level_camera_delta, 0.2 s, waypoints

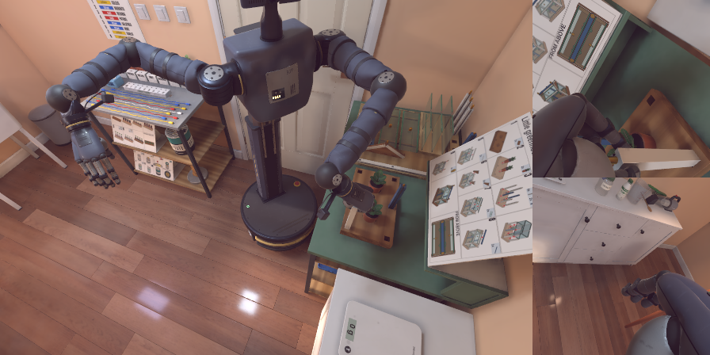R -517 555 497, 0 100 0, 45 0 -90, 96, tips 15 -12 123, 21 106 124, 4 106 125, -13 107 122, -28 104 102. L 241 741 429, 13 94 32, -90 -2 43, 8, tips 16 -27 124, 16 -54 126, 7 -45 63, -10 -43 56, -22 -42 51. Base. Camera 913, -6 79 61, 100 8 0

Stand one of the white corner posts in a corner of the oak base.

R500500500t500500500i500500500r500500500 L497508498500500499492t502482495i504518492r500501500l500500500 B500500500
